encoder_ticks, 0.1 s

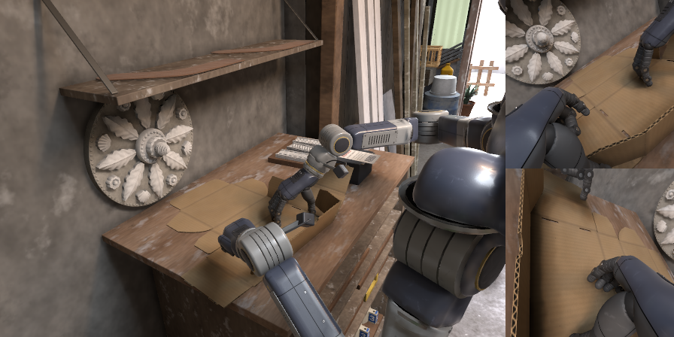R joints 36 77 -89 95 74 -55 5, 495 -29 16, 1 1 -100, 58 82 1, 75, tips 14 1 124, 21 92 125, 3 89 124, -12 91 122, -28 93 108. L joints 76 26 -68 121 47 -71 0, 463 176 47, 25 -32 -91, -91 25 -34, 51, tips 15 -1 125, 15 -91 126, 6 -43 74, -10 -40 66, -21 -39 59. Torso joints 504. Base. Camera -6 631 559, 63 -65 -42, -73 -68 -6
2459,2923,1034,3131,2891,1427,2104,75,14,1,124,21,92,125,3,89,124,-12,91,122,-28,93,108,2909,2339,1270,3425,2584,1237,2045,51,15,-1,125,15,-91,126,6,-43,74,-10,-40,66,-21,-39,59,504,0,0,2048

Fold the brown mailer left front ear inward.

2466,2898,1010,3124,2872,1445,2095,71,15,5,124,21,91,125,4,90,125,-12,91,122,-28,93,108,2749,2466,1345,3328,2637,1233,2171,50,15,-2,125,15,-92,126,6,-43,75,-10,-40,67,-21,-39,60,502,0,0,2048
